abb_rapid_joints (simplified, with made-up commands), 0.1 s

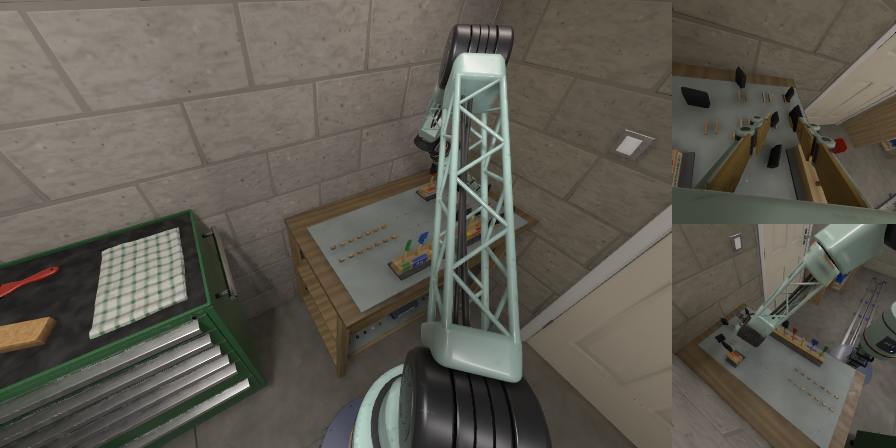R joints 41 61 79 -63 56 107, 579 -817 178, -44 -61 -66, -90 33 29, 52. Torso joints 187. Base. Camera 52 171 860, 63 -34 -70, -48 -88 0
MoveAbsJ [41.3,60.8,79.0,-63.4,56.3,106.5], v10, fine, tool0;
g_MoveTo 52.5;
Set_torso [187.0];
Set_base [0.0,0.0,0.0];

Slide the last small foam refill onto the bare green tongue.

MoveAbsJ [45.4,59.8,78.0,-63.6,45.3,96.7], v300, fine, tool0;
